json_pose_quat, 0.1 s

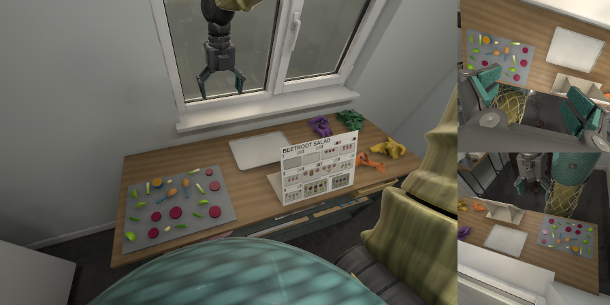R 672 -137 509, 0 0 -100, 0 -100 0, 112. Base. Head -15 48. Camera 127 -21 816, 65 -17 -74, -25 -97 0
{"arm": {"position": [0.672, -0.137, 0.509], "rotation": [0.000, -1.000, 0.000, 0.000], "gripper": 0.112}, "base": [0.000, 0.000, 0.000], "head": [-0.257, 0.836]}

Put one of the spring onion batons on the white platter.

{"head": [-0.261, 0.838]}
